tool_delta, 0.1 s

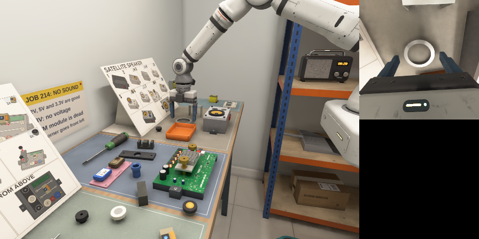R 12 328 898, 0 100 -1, 91 0 -41, 94. Base. Camera 357, 0 35 94, 100 1 0

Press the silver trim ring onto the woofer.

R500500500500500500500 B500500500
